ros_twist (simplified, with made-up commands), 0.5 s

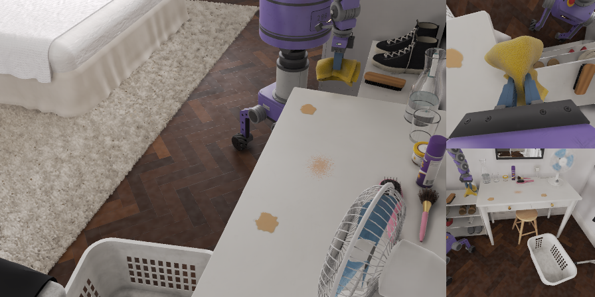R 453 -245 854, 0 1 -100, -49 87 1, 20. Base. Camera 1352 -1473 1678, -62 46 -64, 63 78 -4

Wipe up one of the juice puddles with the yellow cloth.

twist: {linear: {x: -0.067, y: -0.126, z: 0.002}, angular: {x: 0.00, y: 0.00, z: 0.00}}
gripper: {position: 0.011}
cmd_vel: {linear: {x: 0.000, y: 0.000}, angular: {z: 0.000}}
